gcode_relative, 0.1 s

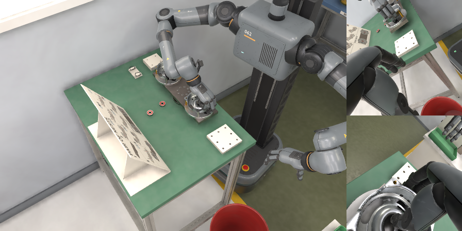R 398 -52 86, 0 1 -100, -2 100 1, 33, tips 18 20 124, 26 70 125, 6 70 125, -14 42 57. L 449 380 141, 0 0 -100, 0 100 0, 96, tips 17 13 122, 29 -106 123, 6 -107 125, -18 -107 121. Base. Camera 1098 492 1124, -42 -46 -78, -72 70 -3

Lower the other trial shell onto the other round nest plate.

T1 G91 G1 X0.3 Y0.2 Z-1.0 A0.0 B0.0 C0.0 S18.3
T1 M100 (thumb) -1.4 -7.0 3.0
T1 M100 (index) -0.1 3.4 1.2
T1 M100 (middle) 0.0 3.0 1.3
